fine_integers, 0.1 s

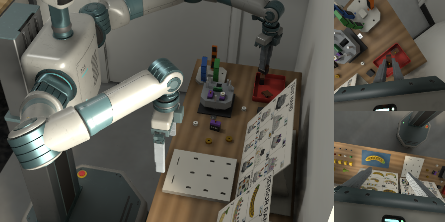R 484 -360 414, 0 0 -100, 0 100 0, 128. L 721 454 127, -1 -1 -100, 51 86 -1, 19. Base. Camera 702 -1270 1435, -17 71 -68, 98 22 -1
48380,-35960,41422,12,-31406,1,12800,72066,45384,12712,-8232,-30234,192,1907,0,0,0

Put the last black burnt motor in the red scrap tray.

48357,-35963,41431,18,-31413,-8,12800,75833,47300,9184,-8296,-30304,-59,7,-5,1,-1
